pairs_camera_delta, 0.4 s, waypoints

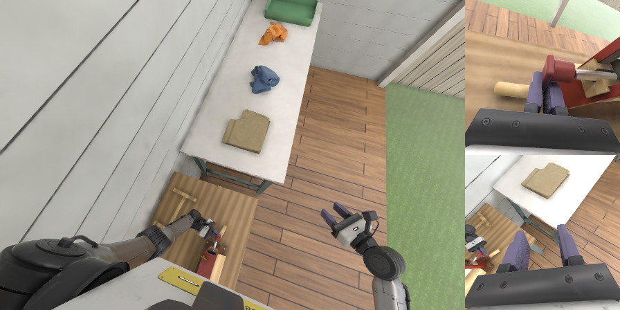R 343 195 579, -36 -53 77, 91 -40 16, 44. L -84 448 917, 76 63 17, -49 72 -49, 7. Base. Camera 1102, 0 -36 -93

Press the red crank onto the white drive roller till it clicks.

R: position x=+0 y=+0 z=+0 | L: position x=-6 y=+2 z=-6 rotation rx=+0.2 ry=+0.0 rz=+0.1 grip=-7 | base forward=+0 left=+0 turn_left=+0.0
